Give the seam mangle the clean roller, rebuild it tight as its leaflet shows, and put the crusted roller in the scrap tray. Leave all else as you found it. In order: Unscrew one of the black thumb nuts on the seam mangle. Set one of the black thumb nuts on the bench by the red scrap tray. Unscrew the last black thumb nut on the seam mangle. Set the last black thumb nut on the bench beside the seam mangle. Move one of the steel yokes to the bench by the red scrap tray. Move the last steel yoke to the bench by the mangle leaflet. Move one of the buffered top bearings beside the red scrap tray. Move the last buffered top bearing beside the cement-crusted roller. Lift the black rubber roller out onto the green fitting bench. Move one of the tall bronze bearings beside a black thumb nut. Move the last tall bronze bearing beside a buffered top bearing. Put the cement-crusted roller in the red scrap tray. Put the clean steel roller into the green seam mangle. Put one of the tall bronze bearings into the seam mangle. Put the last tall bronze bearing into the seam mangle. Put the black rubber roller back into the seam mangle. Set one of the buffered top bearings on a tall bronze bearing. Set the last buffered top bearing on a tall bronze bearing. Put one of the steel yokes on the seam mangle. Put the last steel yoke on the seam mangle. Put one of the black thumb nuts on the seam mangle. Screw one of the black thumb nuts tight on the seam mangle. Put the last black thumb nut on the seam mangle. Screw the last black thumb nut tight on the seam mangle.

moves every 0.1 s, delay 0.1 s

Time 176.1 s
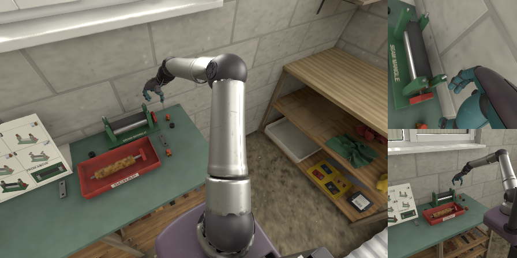C551 R454662427502599511403500524053t515513624i524581625m507581626r490540566l478539559e524574349

R520537509502490503500
R510543504
R505544501
R502539499
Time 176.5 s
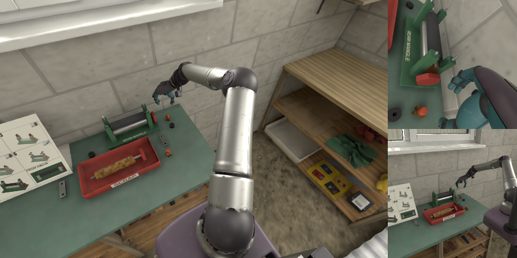C551 R463673431496599514400495506053t515513624i524581625m507581626r490540566l478539559e532587355

R501531499
R500519499
hold
hold
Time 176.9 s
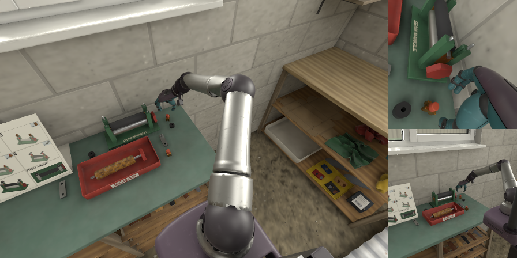C551 R463684431496599514400495506053t515513624i524581625m507581626r490540566l478539559e533594358

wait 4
R499499499
hold
hold
hold
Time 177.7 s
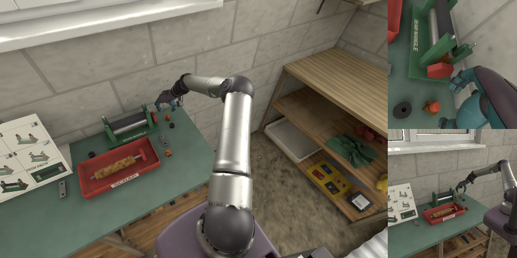C551 R463685431496599514400495506053t515513624i524581625m507581626r490540566l478539559e533594358

R500502498t500506500i500494500m500493500
R500506498500499500500t501502500i500499500m500498499
R500509498t501510499i500495499m499495498r500500498l501500499
R500509499t500504500i500495500m500494500r499500500l501500501
R500509499501499500500i500495500m500496500r499500500
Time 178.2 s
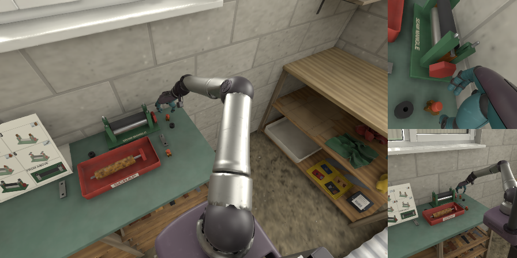C551 R463687431495599514400495506042t515520624i524577625m506576624r490540565l479539559e533596358

R500510499t500502501i500496501m500496501r500500501l500500501
R500513499t500502500i500499500m500499500
R500516499500499500500t501513498i499494499m500494499r500500498l500500498
R500517499t500504499i500496499m500498499r500500499l501500500
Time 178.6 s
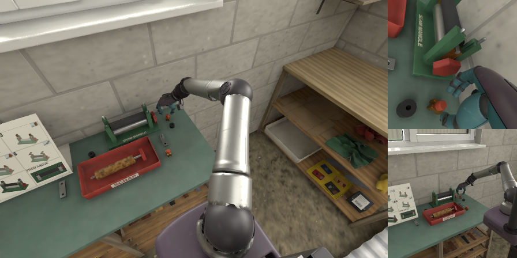C551 R463691431495599515400495505034t515523624i524572626m506572625r490540566l479539560e533598359

R500516499t501512497i499492498m500494498r500500498l500500498
Rt499495501i500501501m500501501r500500501l500500501
R500505498
Rt499492502i501504501
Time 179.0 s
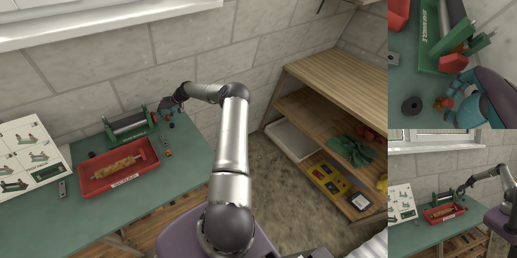C551 R463696431495599514400495504023t516529623i523567625m506568624r490540565l478539559e532602360

hold
hold
Rt500506500i500494500m500495500
Ri500490500
Rt500506500i500495500m500495500
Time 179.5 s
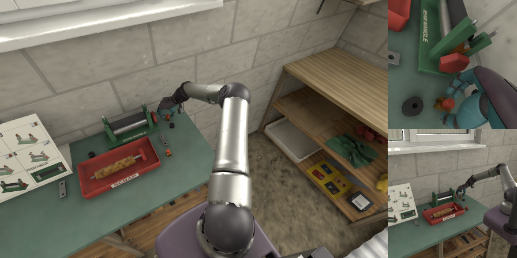C551 R463697431495599514400495504029t515525625i524569625m506568625r490540566l478539559e532602360

Rt500505500i500495500m500495500
Rt500504500m500495500
Rt500501500i500499500m500499500
Rt501505498i499498499m500498499r500500499
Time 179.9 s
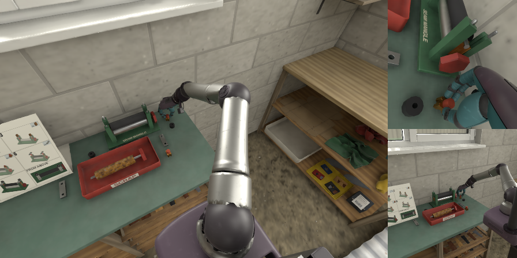C551 R463697431495599514400495504015t515531625i524561626m506562626r490540566l478539559e532602360

Rt501511496i499496498m500496497r500500497l501500497
Rt501515495i499493498m499493497
Rt501513496r500500497
R500497499r500500497l501501497
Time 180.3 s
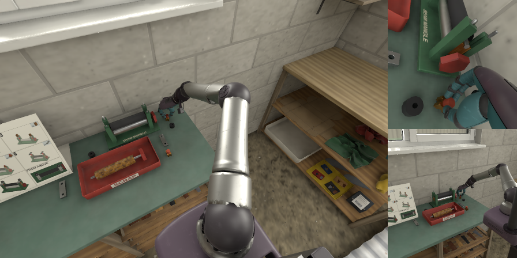C551 R463697431495599514400495504011t516534623i524559625m506561625r490540564l479539557e532602360

R500489499i499494498m500492497
R500480499t500508498i499496499m500495498r500500497
R498469498r500501497l500500498
R496461497500499500500l500500498
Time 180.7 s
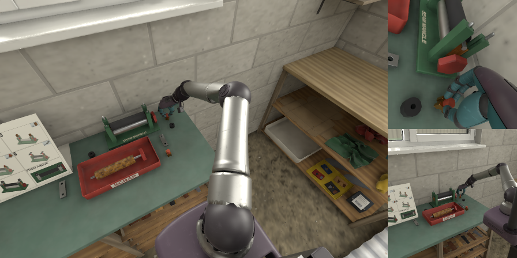C551 R463694431495599514400495504011t515534624i524558625m506561625r490540561l479540554e532600360

R490455494500495500500t500510497m500494498r500501497l500500498
R484452491500489500500t501512496i499495498l500501498
R476450487500483500500t501513496i499494498m500493497r500501498
R469448484500478500500
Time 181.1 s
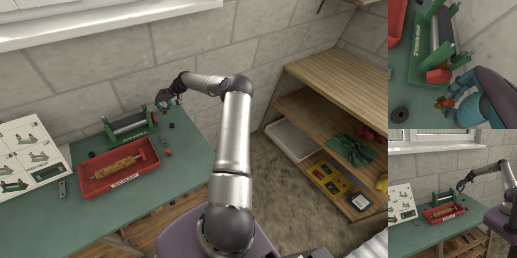C551 R460680430495599514400495499011t515534624i524558625m506561625r490541557l479540552e531592357

R464447481500476500500t501514496i499494498m500492497r499501499l500501499
R462449480500475500500r499502499
R465457481500476500500
R470468484500478500500
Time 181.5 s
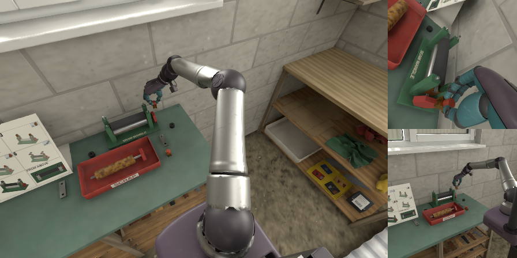C551 R449663424491599513404495473010t515534624i524558625m506561625r490542556l478542551e524588357

R478488488499484500500t500512496
R485505492499491500500t500511496m500493497
R492517495t500510497i499495498
R497519497
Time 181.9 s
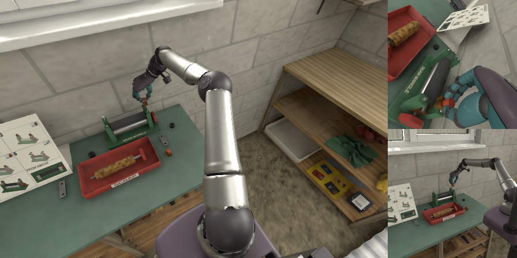C551 R440657420489599510411495454010t515534624i524558625m506561625r490543556l478542551e516591358

R500513498
hold
Rt501513496
R501500499
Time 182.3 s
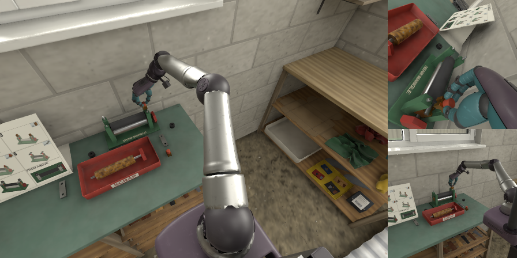C551 R439662419489599510412495453011t515534624i524558625m506561625r490543556l478542551e515593358

hold
hold
hold
R502501499501498500500
R503503498502497501500
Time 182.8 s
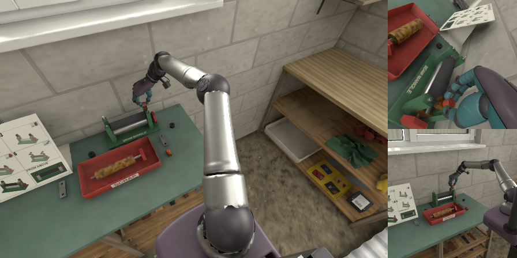C551 R439662419489599510412494453010t515534624i524558625m506561625r490543556l478542551e515593358

R503506498
R502508498
R501509499
R500511499
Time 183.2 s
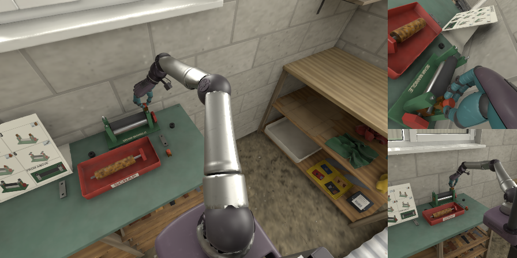C551 R440664419488599511413495451010t515534624i524558625m506561625r490543556l478542551e516594359

R500514499
R500516499
R501516499
R501514499
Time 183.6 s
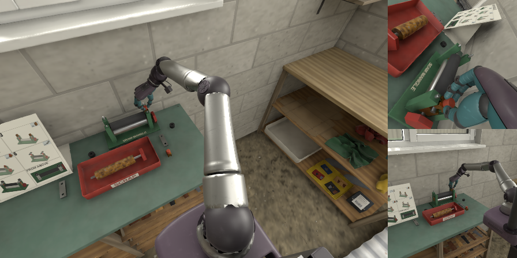C551 R439669419488599511413495451010t515534624i524558625m506561625r490543556l478542551e516596359

hold
hold
R501502498
Rm499492497
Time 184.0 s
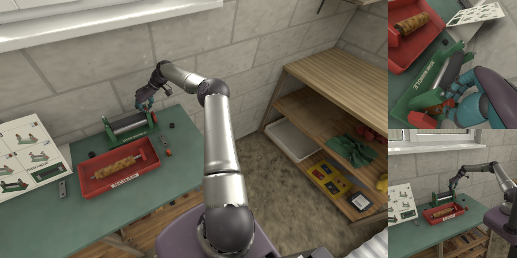C551 R439672419487599511413494451010t515534624i524558625m506561625r490543556l478542551e516598360

Ri499495499
Rt501513496
Rt501507498i499497499m500496498
R501500498500499500500t500501500i500500499m501500500
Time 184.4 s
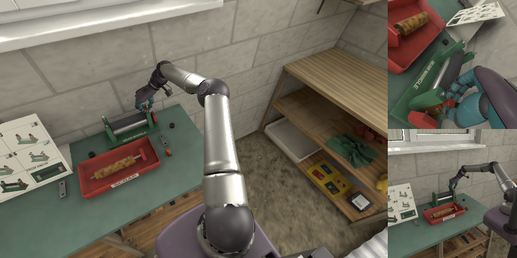C551 R439673419487599511413494451010t515534624i523558625m506560625r490543556l478542551e516598360

Rt500498500i500502500m501503500
Rt500496500i501505500m500505500
R500495498t500491500i501511501m500509500r500499502l500499501
R500486498t500491500i501512501r501496504l501498505
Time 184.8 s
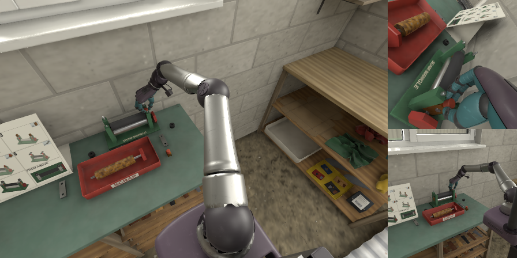C551 R440673419487599511413494450015t515531624i523559625m506563625r490543556l478542551e516599360

R503476496t500494500i500511500m500504500r500499505l500499504
R507469490500501500500t500498500i500503500r500499503l501498504
R513474480r500501505l500499504
R521489467500502500500i500498500l501499504
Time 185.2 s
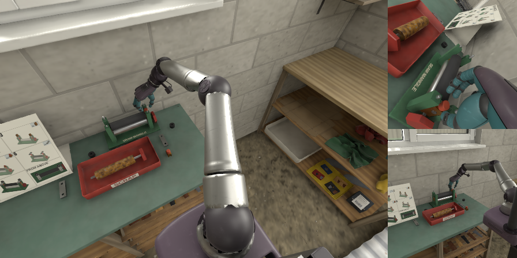C551 R440667418487599511413495450033t515523624i524572625m506570625r490541560l478540555e517594359

R528506457
R532519450499502500500r500500502
R534525448499502500500l500500501
R534527447499503500500r500499501
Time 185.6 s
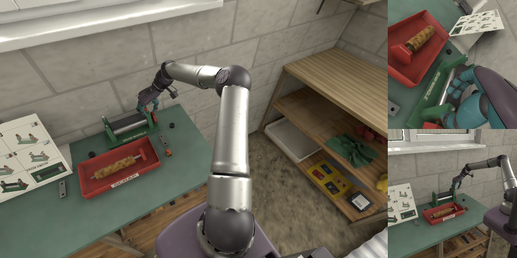C551 R448666406488599511412495452032t515523624i524570625m506570625r490541565l479539559e529583354

R534527448r500499501
R533528447499502500500
R532527449499502499500e528490485
R530525452e525493487
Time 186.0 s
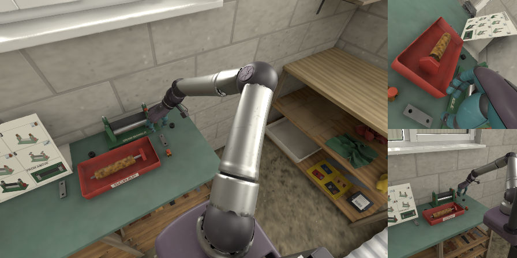C551 R459676389488599511411494455032t515523624i524570625m506570625r490540566l479539559e542578348

R526521460500502500500e521495489
R520516469e517499492
R513510480499501500500e511500495
R506505489
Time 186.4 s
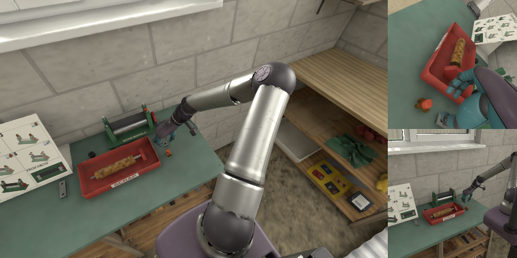C551 R468684375489599511410494457032t515523624i524570625m506570625r490540566l479539560e550576344

hold
hold
hold
R500508498500498500500
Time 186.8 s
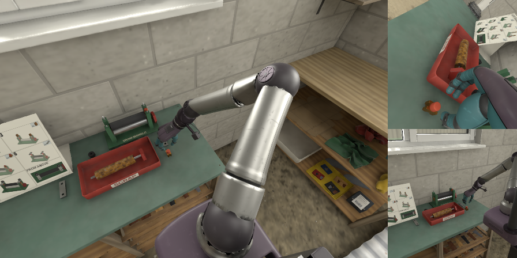C551 R470685372489599510410494457032t515523624i524570625m506570625r490540566l479539560e551576344

R500516498501497500500
R500524499
R500525499500498500500
R500523499
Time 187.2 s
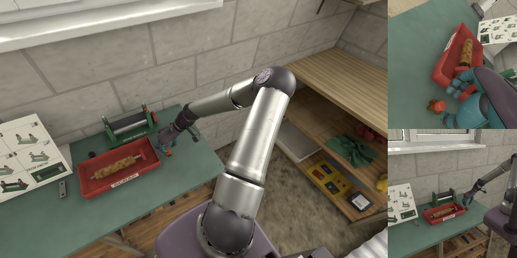C551 R470691372489599510411495455032t515523624i524570625m506570625r490540566l479539560e551579346

R500518499
R500510499
hold
hold
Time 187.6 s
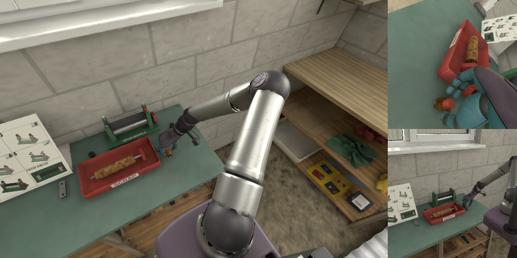C551 R470696372489599510411494454032t515523624i524570625m506570625r490540566l479539560e551584349

hold
Rt500506500i500495500m500494500
Rt500502500i500498501m500499500
Rt501507499i499498500m500497499r500500499l500500499
Rt500505500i500495500m500495500r499500500l501500500
Rt500504500i500494500m500495500
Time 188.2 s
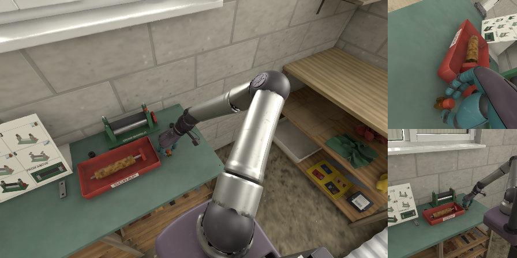C551 R470696372489599510411494454026t515527624i524568626m506567625r490540566l479539559e551584349

Rt500503500m500496500r500500501l500500501
Rt500503500i500496500m500496500
Rt500505499i499497499m500497499r500500499l500500499
Rt501510497i499495498m500494498r500500497l501500497
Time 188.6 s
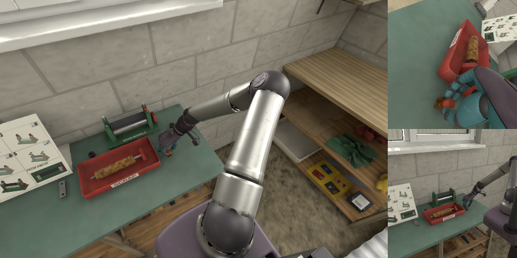C551 R470696372489599510411494454015t515532624i524562626m506562625r490540566l479539560e551584349

Rt501512496i499495498m500494497
Rt501512496i499495498m500493497r500500497l501501497
Rt500508497i500497499r500500497l501500497
R500497499t500508498m499494498
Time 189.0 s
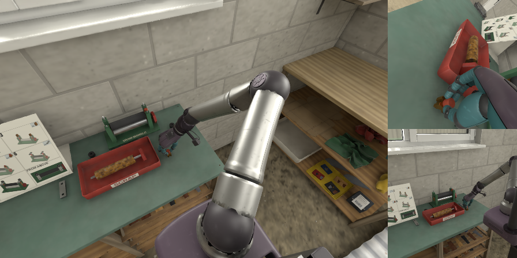C551 R470696372489599510411494454011t516534624i523559625m506561625r490540563l479539557e551584349

R499489499r500500497l500500498
R496480500r500500497l500500498
R485471504
R471467509t500509497i499497499m500493497r500501498l500501498
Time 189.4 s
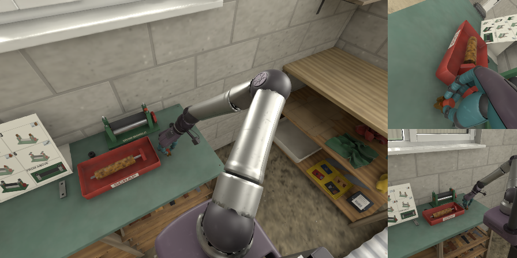C551 R469694372489599510411494454011t516534624i524559624m506561625r490540560l479539554e551582348

R455466514t500511497i499496499r500501498
R444468517t500512496i499495499m500492497
R439469518t500514495m500491496r500501499l500501499
R437469518
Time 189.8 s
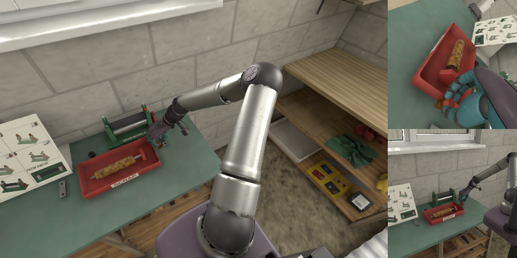C551 R457683376489599510411494454010t516535624i523558625m506561625r490540557l479540552e542577349

R437469518r500501499l500501499
R437469519t500513496i499495498r499501499
R437470519
R437470519
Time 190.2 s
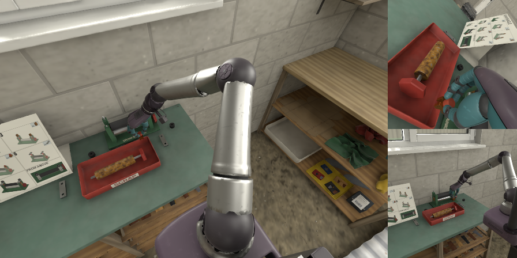C551 R436673383489599509411495454010t516535624i524558625m506561625r490542556l478542551e526577351

R437470519501499500500
R438470518
R440471517
R445474516r500501500
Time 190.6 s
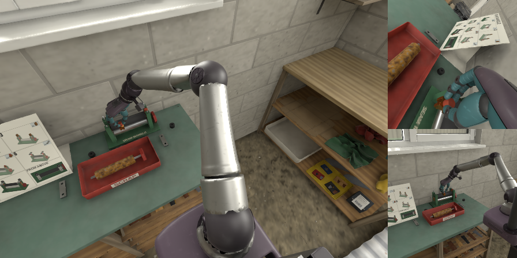C551 R414663390489599510412495453010t515535624i524558624m506561625r490542556l478542551e508580352

R456486513
R468498510500500501500
R482510506
R492515503
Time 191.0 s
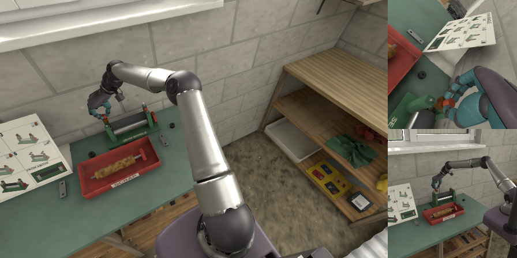C551 R398658394489599510412495453010t515535624i524558624m506561625r490542556l478542551e493587352

R498512500
hold
R501501499
hold
